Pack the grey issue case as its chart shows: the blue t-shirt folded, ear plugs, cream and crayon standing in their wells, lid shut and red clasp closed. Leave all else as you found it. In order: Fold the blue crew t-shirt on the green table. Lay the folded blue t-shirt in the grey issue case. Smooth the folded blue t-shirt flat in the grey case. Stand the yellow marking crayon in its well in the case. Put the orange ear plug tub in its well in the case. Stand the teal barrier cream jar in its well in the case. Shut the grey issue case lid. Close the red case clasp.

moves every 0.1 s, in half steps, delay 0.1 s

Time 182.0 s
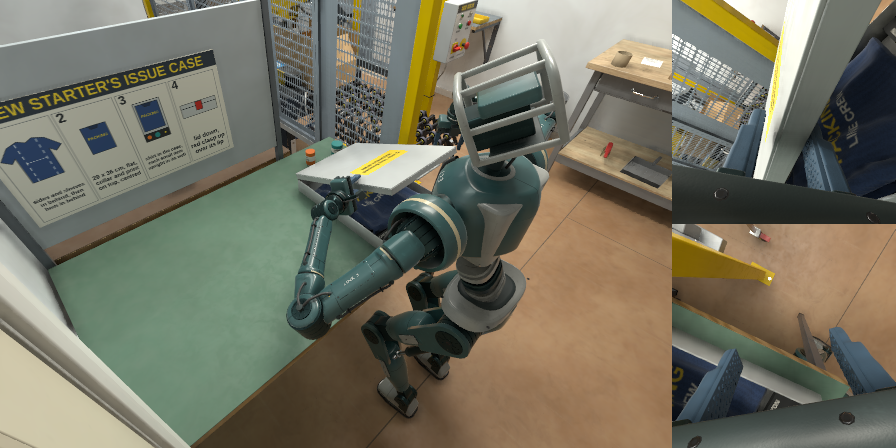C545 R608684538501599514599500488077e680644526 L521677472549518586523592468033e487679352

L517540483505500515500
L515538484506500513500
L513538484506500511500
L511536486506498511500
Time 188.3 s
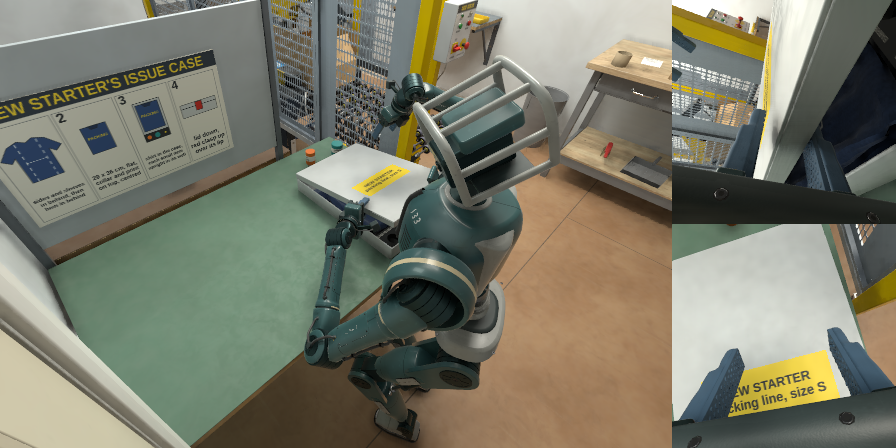C545 R542662523472590534577500564074e622647521 L526694466542519589503597477033e496707347

L521498520500506500500 B501507513
L519498518500504500500 B501506512
L516500515498504500500 B500505511
L512500512 B500505509
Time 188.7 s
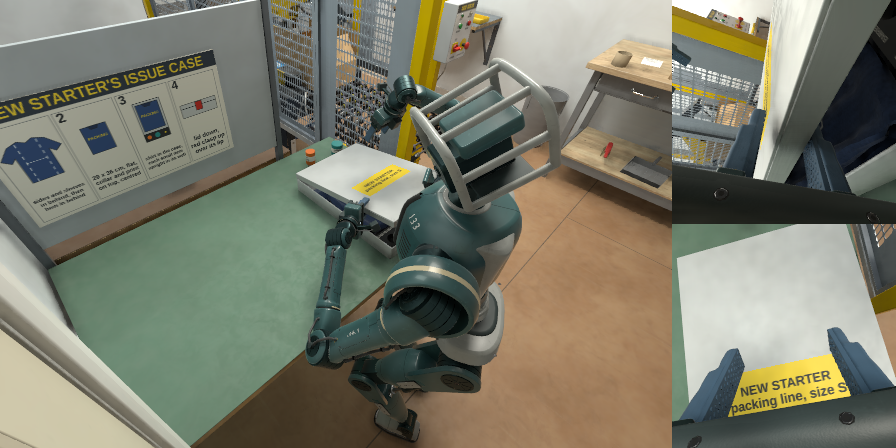C545 R535662519470590533574500567074e615647519 L526694466542519589503597478033e497707346

L510498510500502500500 B500504507
L507498507 B501503505
L503498505500502498500 B501502503
L502498502
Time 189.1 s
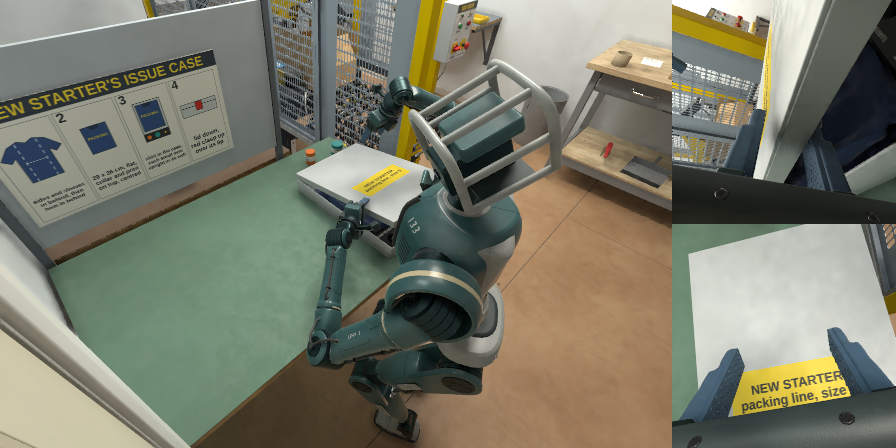C545 R532662516470590532572500569074e611647519 L526694466542519589503597477033e497707346

hold
hold
R490500510 L500500500
R478500522
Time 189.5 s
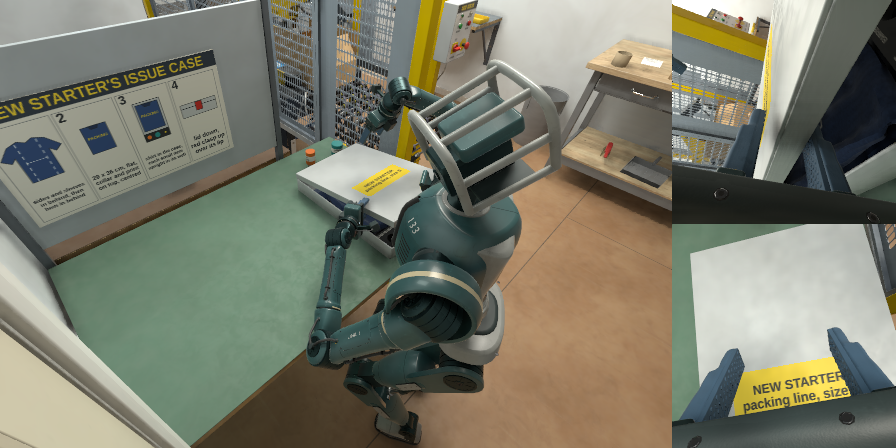C545 R531662516470590532572500569074e611647518 L526694466543519588504597477033e497707346

R465504534
R458504541500502500500
R455506545
R455508545502502502500
